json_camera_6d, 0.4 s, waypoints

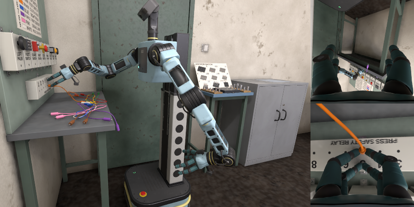R -618 -127 1055, -84 53 -12, 28 23 -93, 7, tips 19 -11 129, 19 12 131, -19 5 128, -19 -5 129. L 139 295 901, -84 26 48, -39 33 -86, 112, tips 19 66 131, 19 -66 131, -19 -66 131, -19 66 131. Base. Camera 1101, 2 -97 -24
{"right": {"position": [-0.618, -0.127, 1.055], "rotation": [0.464, 0.820, 0.335, 0.277, 0.225, -0.934], "gripper": 0.007, "thumb": [0.019, -0.011, 0.129], "index": [0.019, 0.012, 0.131], "middle": [-0.019, 0.005, 0.128], "ring": [-0.019, -0.005, 0.129]}, "left": {"position": [0.139, 0.295, 0.901], "rotation": [0.383, 0.908, 0.171, -0.393, 0.328, -0.859], "gripper": 0.112, "thumb": [0.019, 0.066, 0.131], "index": [0.019, -0.066, 0.131], "middle": [-0.019, -0.066, 0.131], "ring": [-0.019, 0.066, 0.131]}, "base": [0.000, 0.000, 0.000]}

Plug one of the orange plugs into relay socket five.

{"right": {"position": [-0.618, -0.125, 1.055], "rotation": [0.427, 0.837, 0.342, 0.294, 0.229, -0.928], "gripper": 0.017, "thumb": [0.019, -0.016, 0.129], "index": [0.019, 0.017, 0.131], "middle": [-0.019, 0.010, 0.129], "ring": [-0.019, -0.010, 0.129]}, "left": {"position": [0.138, 0.295, 0.901], "rotation": [0.384, 0.907, 0.171, -0.393, 0.328, -0.859], "gripper": 0.112, "thumb": [0.019, 0.066, 0.131], "index": [0.019, -0.066, 0.131], "middle": [-0.019, -0.066, 0.131], "ring": [-0.019, 0.066, 0.131]}, "base": [0.000, 0.000, 0.000]}
